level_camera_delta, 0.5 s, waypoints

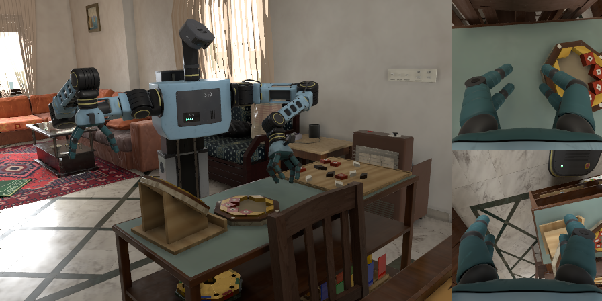R -423 281 1215, 0 100 0, 89 0 46, 112, tips 19 -66 131, 19 66 131, -19 66 131, -19 -66 131. L 197 431 1336, 13 78 -61, -89 -18 -43, 43, tips 19 30 131, 19 -30 131, -19 -30 131, -19 30 131. Base. Camera 1342, -1 24 97, 100 4 0

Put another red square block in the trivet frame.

R500500500500500500500t500500500i500500500m500500500r500500500 L629500677505512491499i500500500m500500500r500500500 B500500500
